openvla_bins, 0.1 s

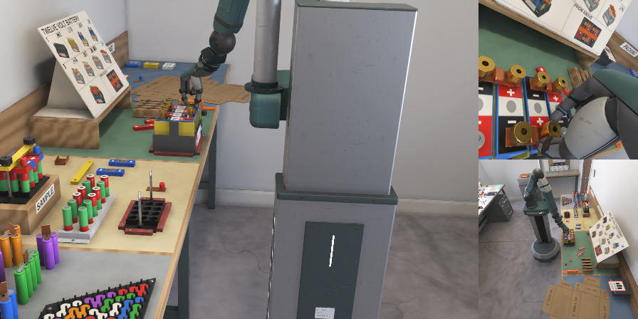R -149 -176 1704, -4 92 39, -73 -29 62, 14, tips 15 27 124, 17 67 125, 7 45 74. Base. Camera 1431, 4 -93 -37

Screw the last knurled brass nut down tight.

128 128 128 128 128 128 18 125 130 128 131 126 128 128 128 128 128 128 128
